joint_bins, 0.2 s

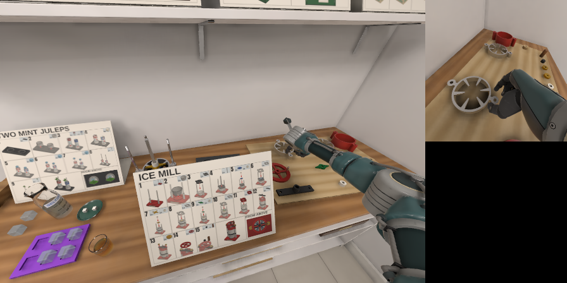R joints 82 43 -93 59 46 -66 117, 740 -398 58, 40 9 -91, 20 -98 -1, 19, tips 15 23 124, 15 71 125, 6 44 74, -10 40 66, -21 39 60. Torso joints 635. Base. Head 3 37. Camera 141 0 570, 79 4 -61, 5 -100 0

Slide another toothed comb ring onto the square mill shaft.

128 127 126 127 128 130 129 51 128 128 128 128 128 128 128 128 128 128 128 128 128 128 128 128 128 128 128 128 128
